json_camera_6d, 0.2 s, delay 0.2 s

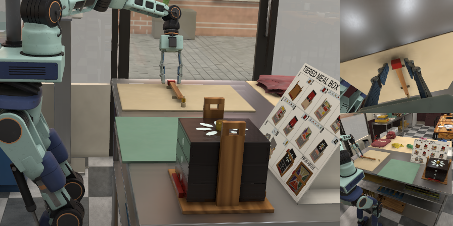R 6 -146 2407, 0 100 -7, 99 1 14, 54. Base. Camera 578, 5 -96 -28
{"arm": {"position": [0.006, -0.146, 2.407], "rotation": [-0.144, 0.068, 0.987, 0.990, 0.009, 0.143], "gripper": 0.054}, "base": [0.000, 0.000, 0.000]}

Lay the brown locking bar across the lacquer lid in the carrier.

{"arm": {"position": [0.005, -0.139, 2.408], "rotation": [-0.145, 0.065, 0.987, 0.989, 0.008, 0.144], "gripper": 0.054}, "base": [0.000, 0.000, 0.000]}
